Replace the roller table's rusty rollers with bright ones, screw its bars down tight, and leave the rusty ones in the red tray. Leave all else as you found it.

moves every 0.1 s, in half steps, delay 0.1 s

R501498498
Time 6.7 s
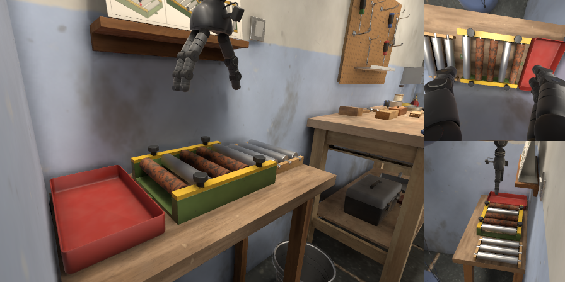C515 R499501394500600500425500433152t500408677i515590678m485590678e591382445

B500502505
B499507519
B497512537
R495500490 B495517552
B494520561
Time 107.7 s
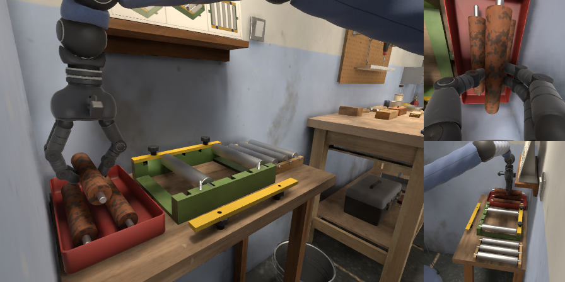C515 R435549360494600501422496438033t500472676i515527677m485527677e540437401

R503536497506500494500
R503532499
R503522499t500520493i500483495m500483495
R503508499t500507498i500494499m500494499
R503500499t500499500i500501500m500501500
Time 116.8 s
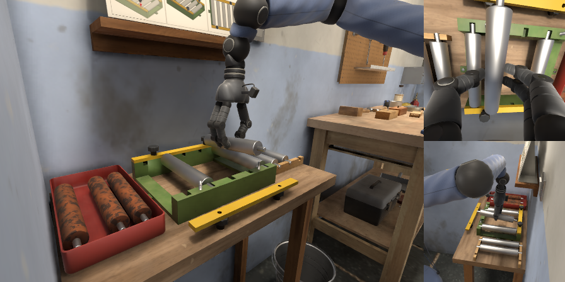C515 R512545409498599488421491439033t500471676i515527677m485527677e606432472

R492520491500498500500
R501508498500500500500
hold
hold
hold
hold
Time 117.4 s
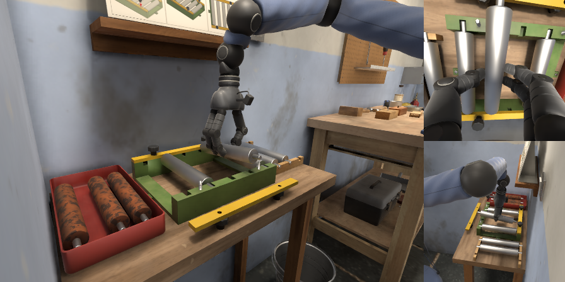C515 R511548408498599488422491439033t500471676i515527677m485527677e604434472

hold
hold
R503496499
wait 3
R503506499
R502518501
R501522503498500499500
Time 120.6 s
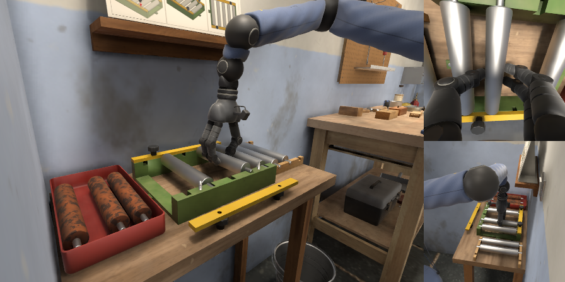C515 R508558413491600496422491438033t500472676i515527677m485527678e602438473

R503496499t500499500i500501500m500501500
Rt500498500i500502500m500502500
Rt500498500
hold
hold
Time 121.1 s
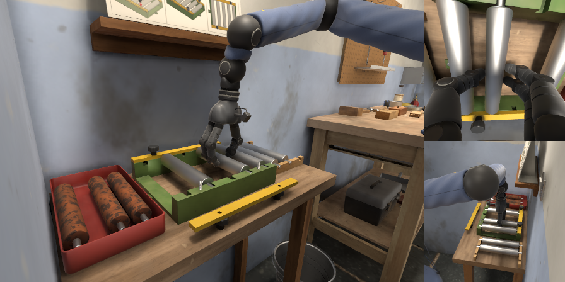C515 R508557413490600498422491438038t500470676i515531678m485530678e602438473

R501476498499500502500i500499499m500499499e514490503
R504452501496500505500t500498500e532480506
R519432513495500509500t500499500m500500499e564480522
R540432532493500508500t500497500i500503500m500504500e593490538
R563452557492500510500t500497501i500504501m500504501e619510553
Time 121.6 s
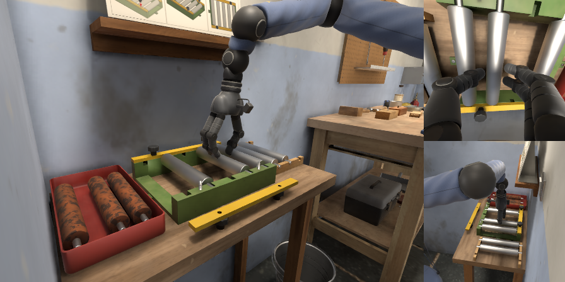C515 R512546417485599495423485438040t500468676i515530677m485530677e614433476

R579480573492500510500e638530561
R589494581491500508500e647542558
R589496581491500508500t500499500m500501500e650550551
R589494581493498508500e653554541
R589496581495498509500e652558532
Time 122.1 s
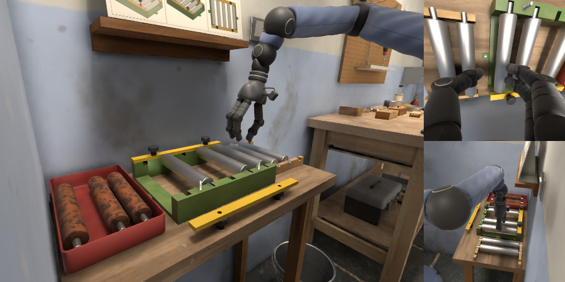C515 R532543436477597488425474439046t500465677i515533678m485533678e654443490

R586498576493500508500e645560522
R577500571494500506500e626560513
R558520553496500505500e592558508
R537536534e557548507
R518536515500500500500e524530504
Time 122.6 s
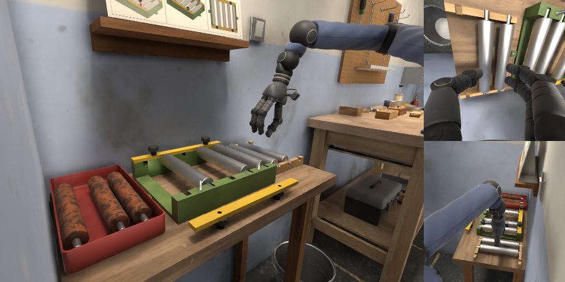C515 R551546453470594483427466440046t500465677i515533678m485534678e683458493

R506526502e509516503
R501512498e504506501
hold
hold
hold
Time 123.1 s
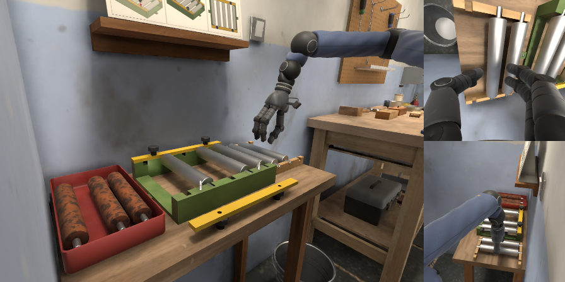C515 R553551455470594483427466441046t500465677i515533678m485534678e684459493

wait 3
R499498496
hold
R499496497
hold
hold
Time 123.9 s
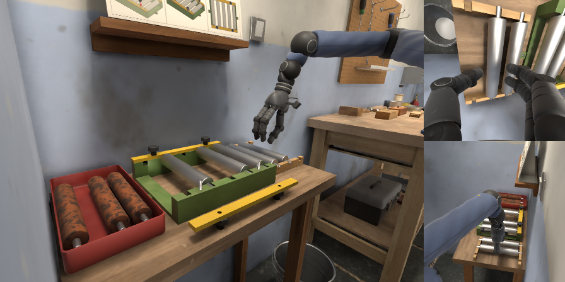C515 R552551455470594483427466441046t500465677i515533678m485534678e683459493

R494516492501500498500
R489534488503500497500
R486546487503500497500
R487546487503502497500
R491536489
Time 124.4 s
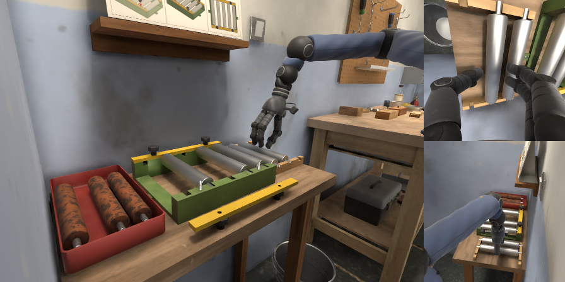C515 R550560453473595484426469440046t500465677i515533678m485534678e676460494

R494522492t500504500i500496500m500496500
R497512495t500512500i500488500m500488500e497502501
R499504497t500512500i500488500m500488500
R499500497t500502499i500500499m500500499
Rt500512495i500493496m500494497
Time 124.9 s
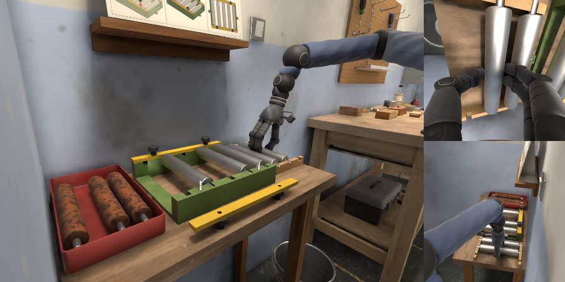C515 R549564452473595485426469441036t500469678i515528679m485528679e674460495

Rt500523490i500484493m500486494
Rt500527488i500480493m500481493
Rt500526489
R499492496t500527489i500478493m500479493
R499484496
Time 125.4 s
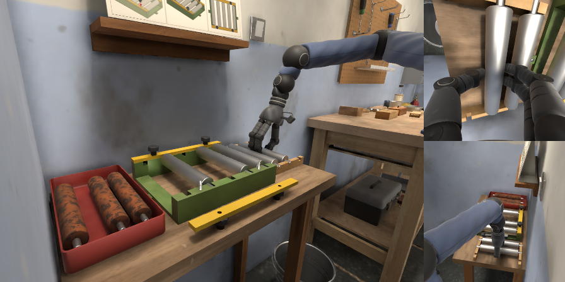C515 R549564452473595485426469441033t500472676i515528677m485527677e674460495

R497460495
R496434492
R487414475501498496500e482458490
R473404455503498492500e448438485
R451418433502500488500e412428481
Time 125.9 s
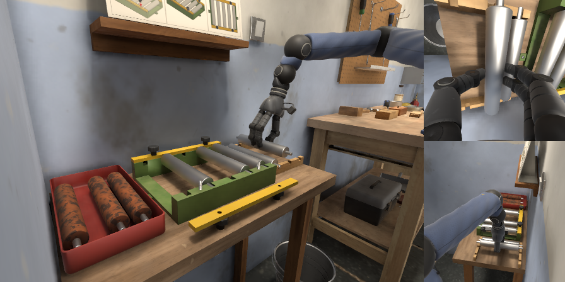C515 R547551449474595485426470440033t500472676i515527677m485527677e670452493

R433442418502500488500e383436477
R420470412502500488500e368444472
R419486409501500490500e367456468
R419492409501500490500e365464461
R419492409501498492500e369472456
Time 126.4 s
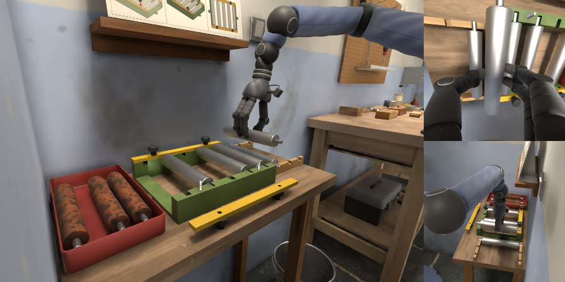C515 R528542428484598487423479440033t500472676i515527677m485527677e634437484

R417492408501498492500e371476450
R421494410501500492500e374480442
R423494415501500492500e381486439
R428496421503500492500e393492441
R443506436502500494500e413502451
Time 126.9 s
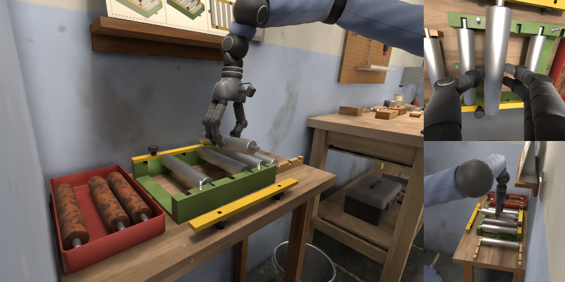C515 R506542405494599487422487439033t500472676i515527677m485527677e601431469

R458520454500500494500e434512465
R479524476e460516482
R492520491501500498500
R501508498
hold
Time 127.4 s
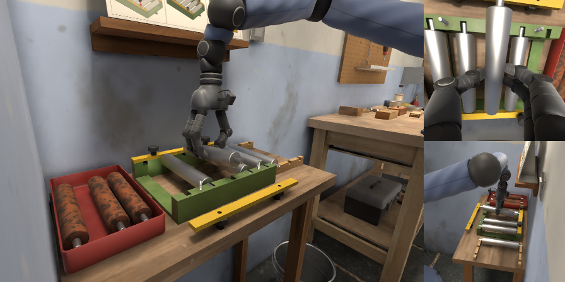C515 R498548397499599488421492439033t500472676i515527677m485527677e590433463

R501494498
hold
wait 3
R503494497
hold
R503494499
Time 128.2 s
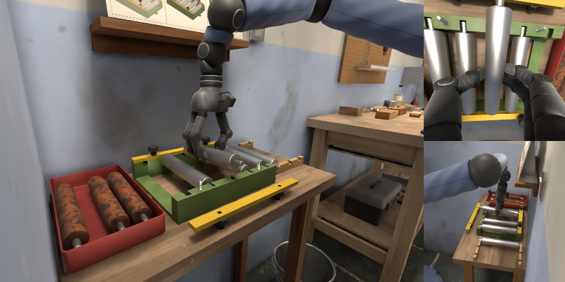C515 R499548397498599488421491439033t500472676i515527677m485527677e590433463

hold
hold
R501508498
R500520500
R499522502
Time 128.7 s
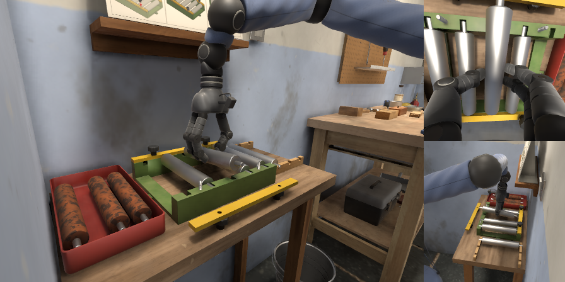C515 R499551398498599488421491439033t500472676i515527677m485527677e590435464

R499514502497500501500
R499506502
R496498505
R494494506
R491494508
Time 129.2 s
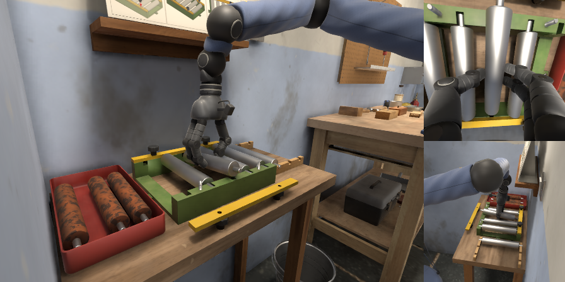C515 R498554400498599487421490439033t500472676i515527677m485527677e590437465

R491494508
R493494508
R497494503502500501500
R500494500
hold
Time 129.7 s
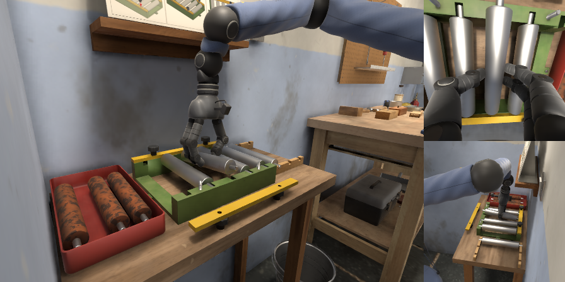C515 R496554401498599487421491439033t500472676i515527677m485527677e589437465

hold
R497496501
R494496506e497498497
R494496506502500501500
R494496504
R497500501505500504500
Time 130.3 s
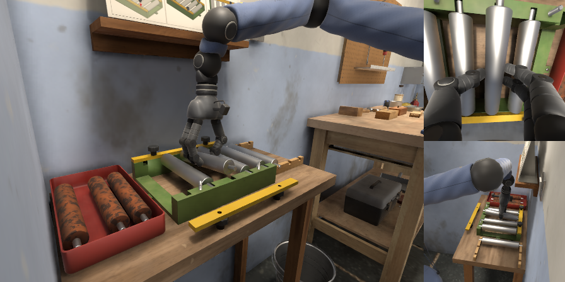C515 R495554403498599488421491439033t500472676i515527677m485527677e589437465

R500504500508500507500
R501506498510500508500
R501508496510500508500
R501508496510500508500
R501508496508500507500t500520493i500483495m500484495
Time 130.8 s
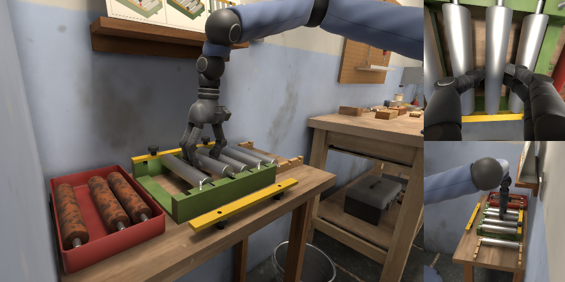C515 R495557403492600495422491438033t500472676i515527677m485527677e588436464

Rt500507498i500494499m500494499
R501498498t500499500i500501500m500501500
Rt500498500i500502500m500502500
hold
hold
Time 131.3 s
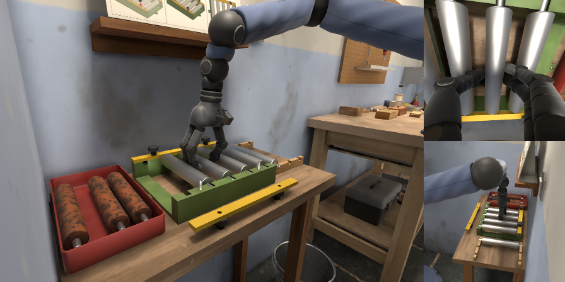C515 R495558403490599498422491438037t500470676i515529678m485530678e588436464

hold
R501478498
R504456499503500499500t500499500e511474493
R516434510e525460494
R532428524503502497500t500496500i500503500m500503500
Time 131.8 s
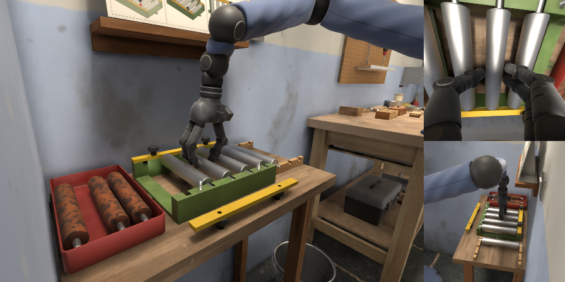C515 R496550404490600499422492438038t500469676i515530678m485530678e591431463

R555448550503502497500
R574478569504500495500i500503500m500503500e575490540
R583494579t500498501e582500545
R584496577504500495500e585502543
R584496577504502495500e585506542
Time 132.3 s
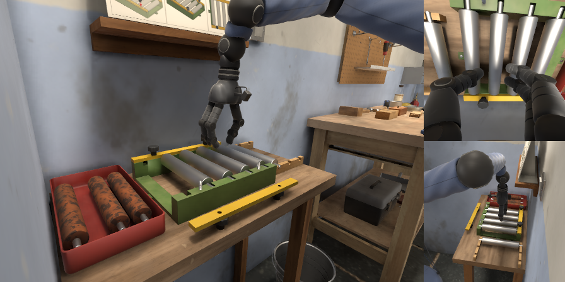C515 R513543420493600501422495438046t500465676i515533678m485533678e612427472

R581492574504502495500e584506539
R579494571504500495500e581508534
R570500566504500495500e574510529
R555516550
R536530531
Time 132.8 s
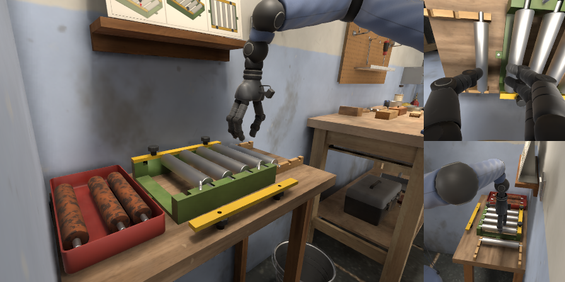C515 R534544440495600503421498439046t500465677i515533678m485533678e633430481

R518532515
R507524504
R503512499
hold
hold
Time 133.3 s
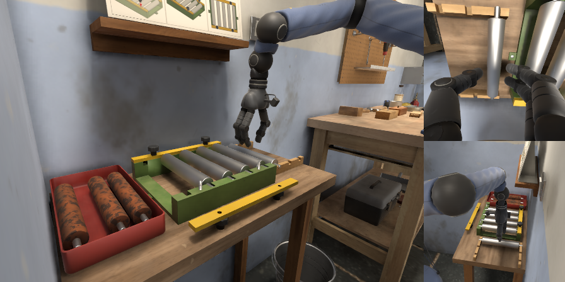C515 R537550442496600504421499439046t500465677i515533678m485533678e634433483

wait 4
R499496496
hold
R499498497
hold
hold
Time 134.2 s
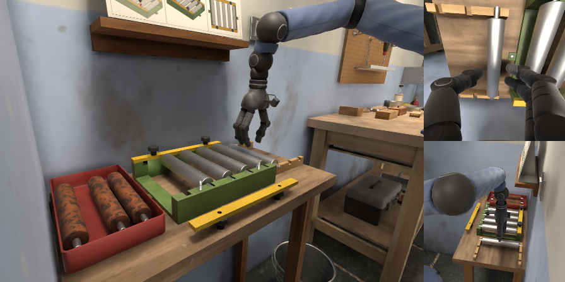C515 R537550442496600504421499439046t500465677i515533678m485533678e634433483

R501516498
R501536498e488518504
R499550497
R499550497500498500500
R500540500
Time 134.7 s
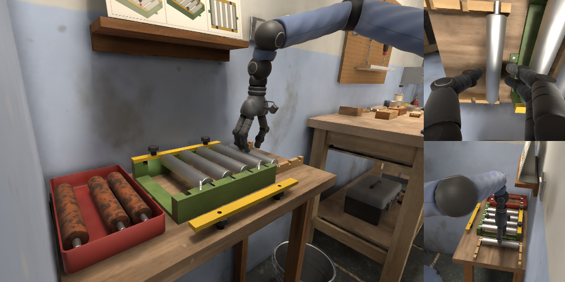C515 R536558442497600504421500439046t500465677i515533678m485533678e631438484

R500526500t500505500i500496500m500496500
R501512498t500513500i500488500m500488500
R501504496t500513500i500488500
Rt500502499i500500499m500500499
Rt500513495i500493497m500494497
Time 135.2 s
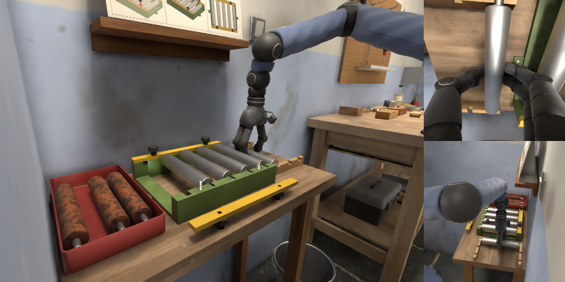C515 R536564443497600504421500438036t500470678i515528679m485528679e630440485

Rt500524490i500485494m500485494
Rt500528488i500480493m500480493
hold
R499494497t500529488i500478493m500478493
R499484496
